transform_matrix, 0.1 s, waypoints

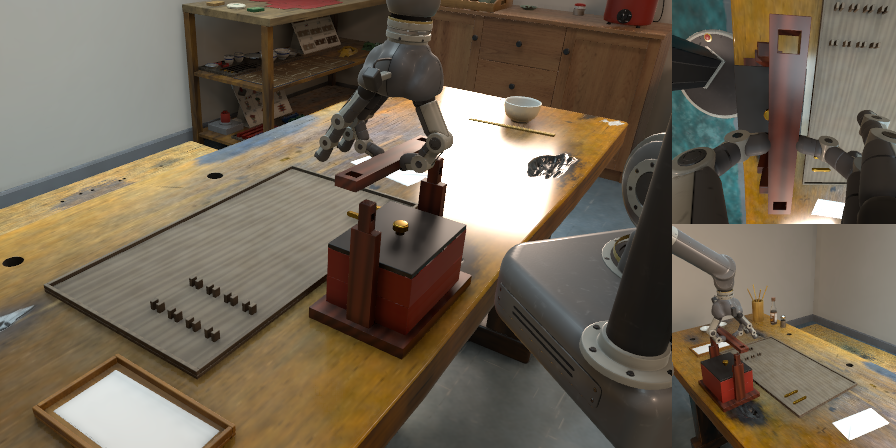R 363 232 232, -1 6 -100, 78 62 3, 27, tips 0 -27 157, 30 100 174, 0 23 159, -30 101 174. Base. Camera -400 562 567, 84 -27 -47, -29 -96 4
matrix: -0.621 0.784 -0.011 0.363 0.782 0.620 0.060 0.232 0.054 0.029 -0.998 0.232; gripper: 0.027; thumb: 0.000 -0.027 0.157; index: 0.030 0.100 0.174; middle: 0.000 0.023 0.159; ring: -0.030 0.101 0.174
base: 0.000 0.000 0.000

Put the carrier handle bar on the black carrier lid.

matrix: -0.621 0.784 -0.012 0.355 0.782 0.620 0.059 0.225 0.053 0.027 -0.998 0.232; gripper: 0.013; thumb: 0.000 -0.009 0.148; middle: 0.000 -0.006 0.142
base: 0.000 0.000 0.001
